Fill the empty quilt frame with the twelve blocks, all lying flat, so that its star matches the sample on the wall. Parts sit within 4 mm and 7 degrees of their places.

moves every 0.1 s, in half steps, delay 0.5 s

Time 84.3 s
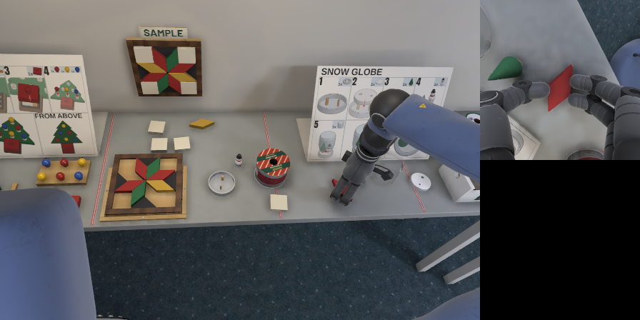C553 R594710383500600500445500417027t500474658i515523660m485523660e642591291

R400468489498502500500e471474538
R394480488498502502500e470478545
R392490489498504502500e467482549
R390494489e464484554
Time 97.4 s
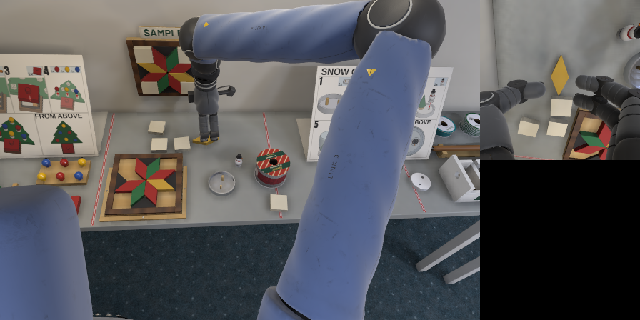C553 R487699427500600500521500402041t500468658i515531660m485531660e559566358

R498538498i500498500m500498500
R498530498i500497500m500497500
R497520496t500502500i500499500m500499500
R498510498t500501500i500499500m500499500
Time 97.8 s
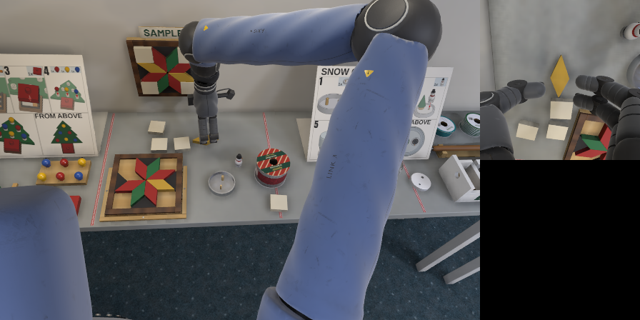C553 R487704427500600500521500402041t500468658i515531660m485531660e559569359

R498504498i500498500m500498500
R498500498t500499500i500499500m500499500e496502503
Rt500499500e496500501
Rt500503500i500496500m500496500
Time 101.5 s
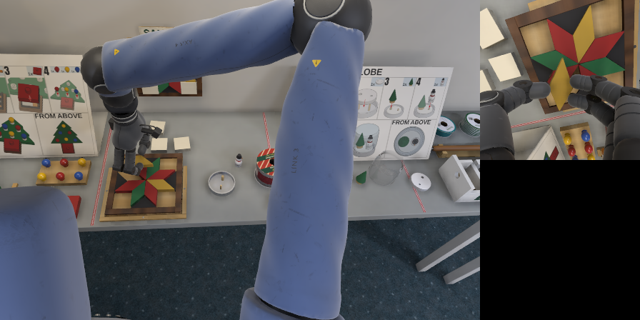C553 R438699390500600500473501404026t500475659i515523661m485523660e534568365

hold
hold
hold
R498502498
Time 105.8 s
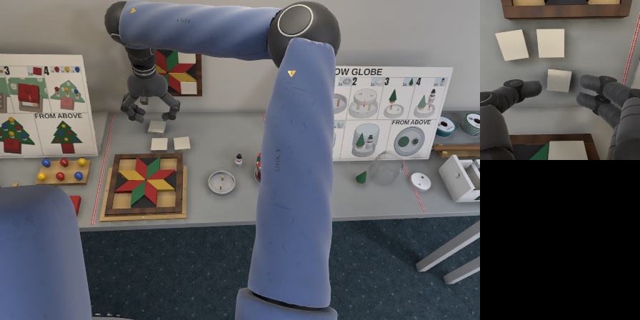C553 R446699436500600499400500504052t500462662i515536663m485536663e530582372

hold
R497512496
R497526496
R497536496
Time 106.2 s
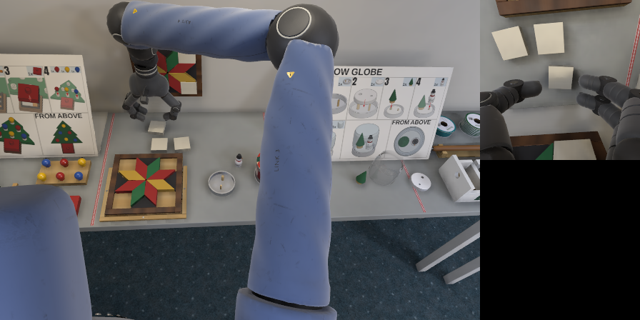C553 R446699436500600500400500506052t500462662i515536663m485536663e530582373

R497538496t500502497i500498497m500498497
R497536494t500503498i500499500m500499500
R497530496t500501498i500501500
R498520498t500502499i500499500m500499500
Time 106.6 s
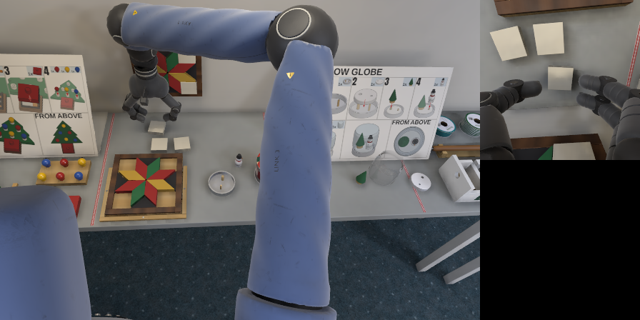C553 R446703436500600500400500506052t500462662i515536663m485536663e530584373

R500512498t500504499i500497499m500497499
Rt500505499i500495498m500495498
hold
R498498498t500505500i500499499m500499499
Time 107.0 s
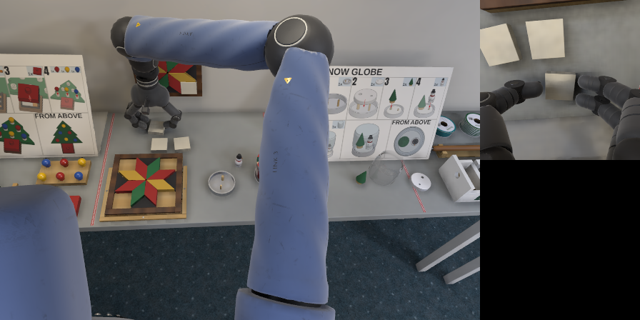C553 R446710435500600500400500505049t500464659i515535662m485536663e530589375

Rt500501500i500494499m500499499
Rt500502500i500498499m500497499
Rt500504498i500496498m500495498
Rt500507498i500495498m500494498
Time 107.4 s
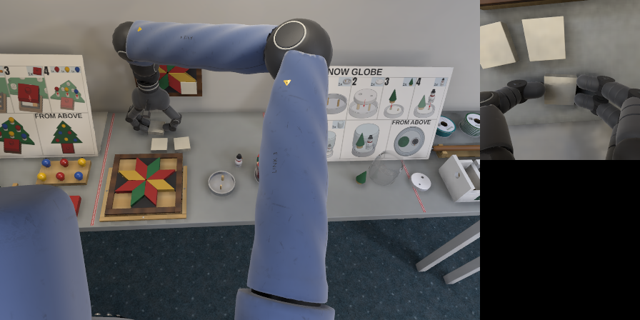C553 R446712435500600500400500506041t500468658i515532661m485532661e531590376

Rt500507497
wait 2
R499484496
R499466494e497478493
R504448487500498500500
R509442472
R521446449500496500500
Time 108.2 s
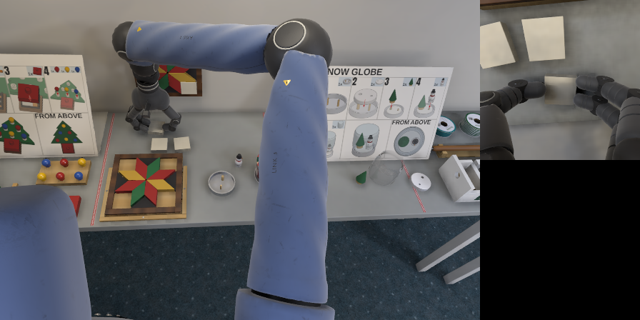C553 R446712435500600500400500505041t500468659i515531660m485531660e531590376

R529456427500492498500
R536470412500490500500e561470476
R536486403498490500500e565478477
R537500407498490500500e560490482
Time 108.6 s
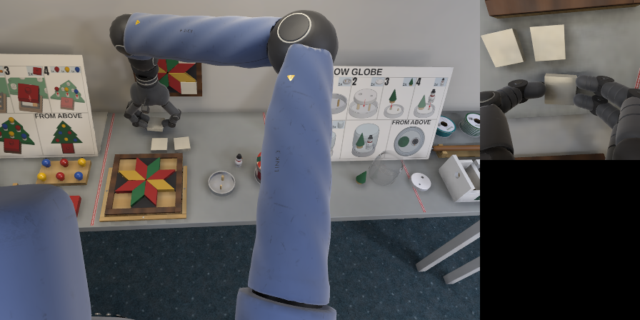C553 R447701431500600500400500504041t500468659i515531660m485531660e533583373

R532510414498490498500
R525518430498492498500
R518524448498494498500
R512526467
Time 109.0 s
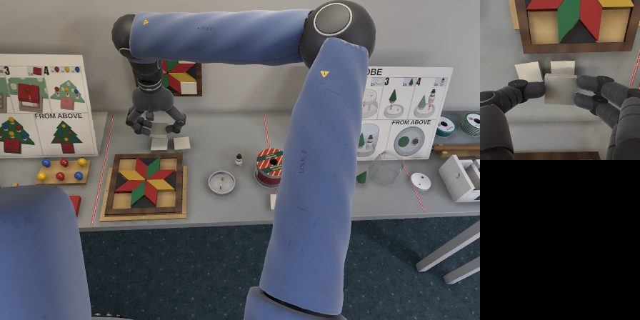C553 R454696415500600501400500498041t500468659i515531660m485531660e547576367

R505522483498498500500
R501512494
hold
R498498498
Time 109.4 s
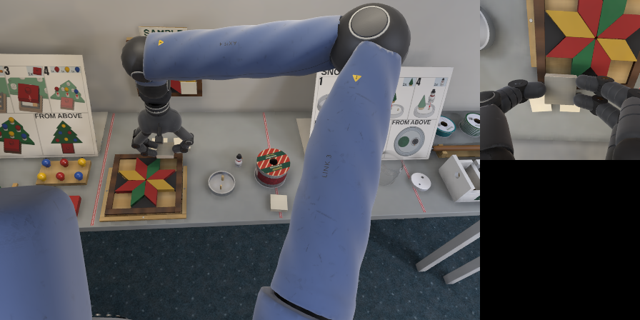C553 R460701399500600501400500492041t500468659i515531660m485531660e556576365

hold
hold
R498502500
R498508500
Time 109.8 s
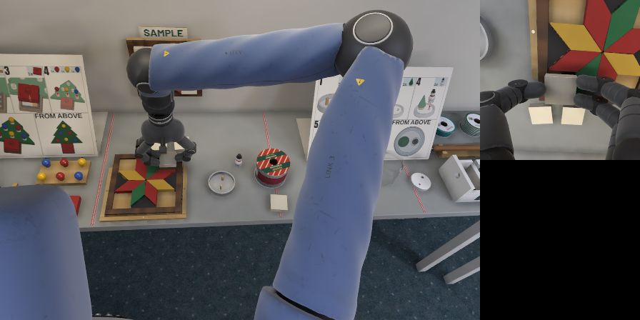C553 R461703397500600500400500491041t500468659i515531660m485531660e557579366

R498510498
R498508498500502500500
R497508496
R495506495
R495504495
R495502495e496500501
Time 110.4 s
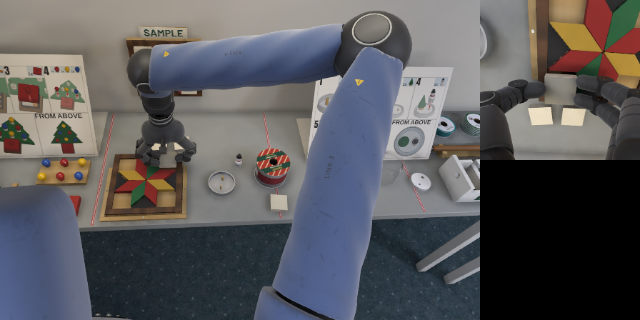C553 R461705398500600500400500491041t500468659i515531660m485531660e557580366

R497504496
R498504498t500506498i500496499m500496499
Rt500502500i500499500m500499500
R498500498t500499500i500501500m500501500
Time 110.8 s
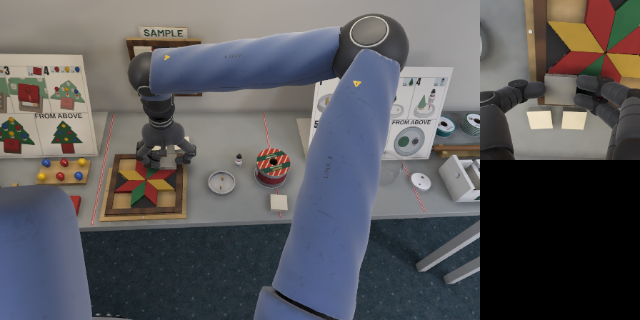C553 R460707397500600500400500492041t500468659i515531660m485531660e557581367

Rt500497500i500502500m500502500
Ri500503500m500503500
Ri500502500m500502500
Rt500499500
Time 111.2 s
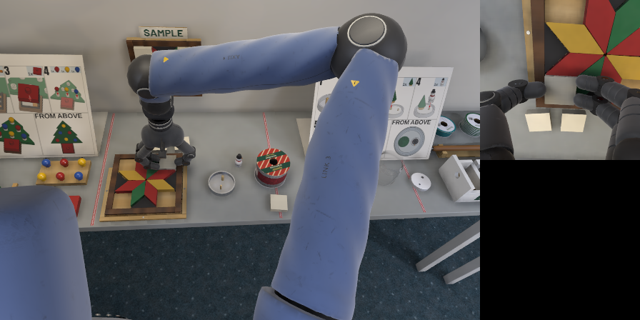C553 R460708397500600500400500492041t500468659i515532661m485532661e556581367

Ri500500499m500500499
hold
hold
hold
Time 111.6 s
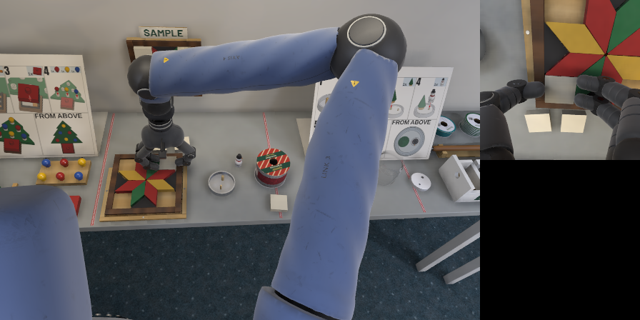C553 R460708397500600500400500492046t500466659i515534661m485534661e556581367

R498482500
R496464503500500498500t500496502i500503503m500503503
R489450514499500496500
R479448531501500496500t500497502
R470462553501500494500e445476503
R462480568e431490511
R462496567501502496500
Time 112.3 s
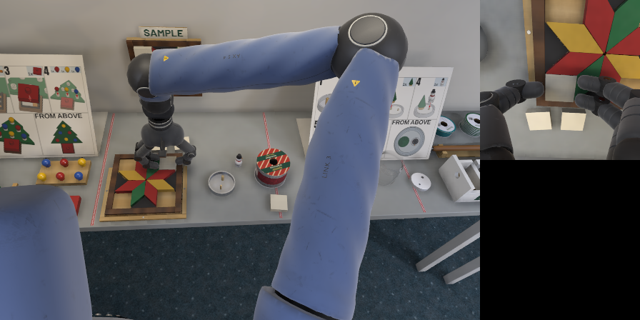C553 R460704397500600500400500492047t500465660i515534661m485534660e556579366

R470504555501502496500
R481510536
R488512521
R493508507
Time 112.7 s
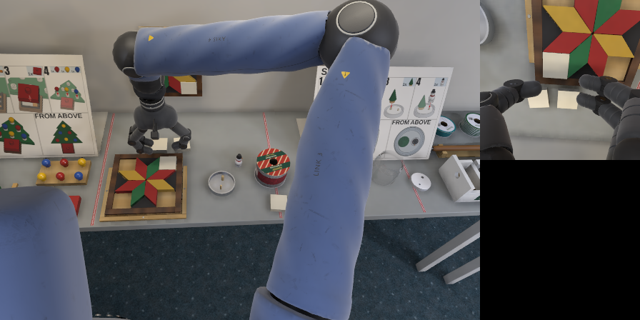C553 R454697410504600500400503492053t500462661i515537663m485537663e545574367

hold
hold
hold
hold
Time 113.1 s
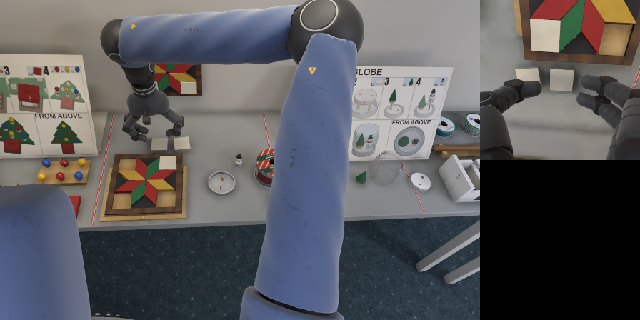C553 R450699417505600500400505493053t500462661i515537663m485537663e537576369

R500512498
R500526498
R500536498
R499538496t500502497i500498497m500498497
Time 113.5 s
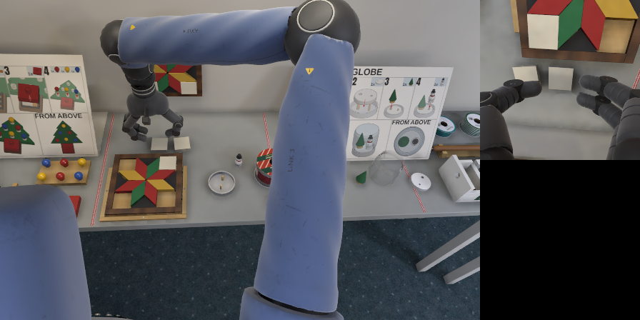C553 R450699417505600500400505493053t500462661i515537663m485537663e537577369

R499536496t500504498i500498500m500498500
R498532498t500502498i500499500m500499500e498520509
R498520498t500502499i500499500m500499500
R498510498t500503499i500497499m500497499
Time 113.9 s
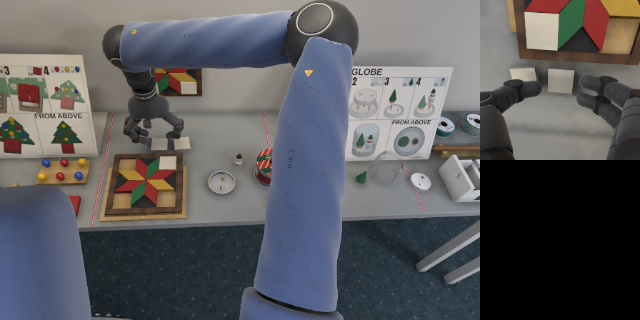C553 R450704417505600500400505493053t500462661i515537663m485537663e537580371

R498504498t500505499i500496499m500496499
Rt500498500i500500499m500500499
Rt500496501
Rt500502500i500498499m500498499
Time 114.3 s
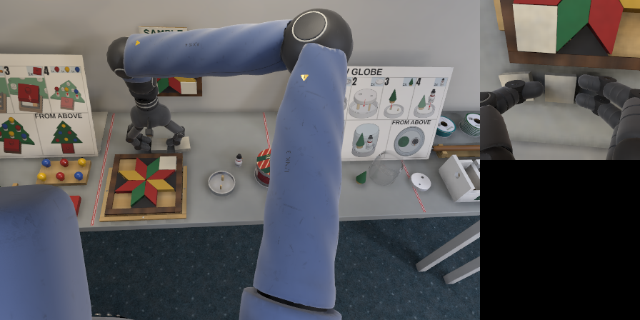C553 R450711417505600500400505493048t500465659i515535662m485535662e536584373

Rt500506499i500496499m500496499
Rt500502500
Rt500501500i500499500m500499500
Rt500503499i500498499m500498499
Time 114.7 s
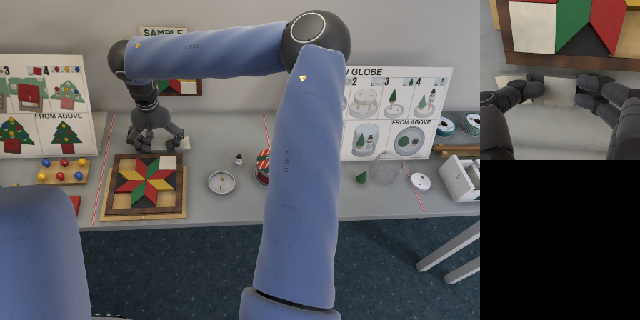C553 R450712417505600500400505493046t500465659i515533661m485533661e536584373

Rt500505498i500497499m500497499
Rt500506498i500496499m500496499
hold
Rt500507498
hold
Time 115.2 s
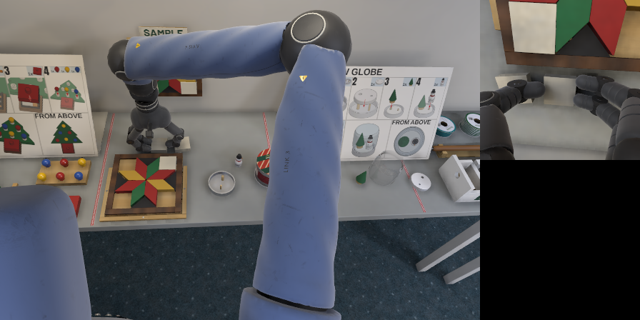C553 R450712417505600500400505493041t500468659i515531660m485531660e536584373

hold
R498482498
R497466494
R492450481
R487444464500498500500
R478448441e503464483
R472458420e497468484
R467472405e494480491
